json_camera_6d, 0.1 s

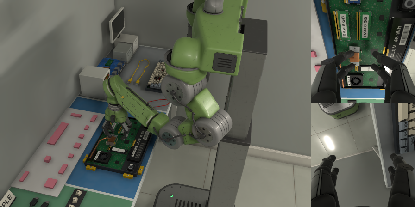R 227 -251 1997, -2 79 61, -87 -31 38, 126, tips 18 -74 147, 18 74 147, -18 74 147, -18 -74 147. L -166 132 1526, -2 78 62, 97 17 -19, 43, tips 18 29 147, 18 -29 147, -18 -29 147, -18 29 147. Base. Camera 1109, 2 -79 -62
{"right": {"position": [0.227, -0.251, 1.997], "rotation": [-0.494, 0.528, -0.691, -0.870, -0.314, 0.381], "gripper": 0.126, "thumb": [0.018, -0.074, 0.147], "index": [0.018, 0.074, 0.147], "middle": [-0.018, 0.074, 0.147], "ring": [-0.018, -0.074, 0.147]}, "left": {"position": [-0.166, 0.132, 1.526], "rotation": [0.251, -0.597, 0.762, 0.968, 0.167, -0.187], "gripper": 0.043, "thumb": [0.018, 0.029, 0.147], "index": [0.018, -0.029, 0.147], "middle": [-0.018, -0.029, 0.147], "ring": [-0.018, 0.029, 0.147]}, "base": [0.000, 0.000, 0.000]}

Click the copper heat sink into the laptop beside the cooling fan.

{"right": {"position": [0.227, -0.251, 1.997], "rotation": [-0.494, 0.528, -0.691, -0.870, -0.315, 0.380], "gripper": 0.126, "thumb": [0.018, -0.074, 0.147], "index": [0.018, 0.074, 0.147], "middle": [-0.018, 0.074, 0.147], "ring": [-0.018, -0.074, 0.147]}, "left": {"position": [-0.158, 0.101, 1.540], "rotation": [0.252, -0.596, 0.762, 0.968, 0.167, -0.189], "gripper": 0.068, "thumb": [0.018, 0.043, 0.147], "index": [0.018, -0.043, 0.147], "middle": [-0.018, -0.043, 0.147], "ring": [-0.018, 0.043, 0.147]}, "base": [0.000, 0.000, 0.000]}
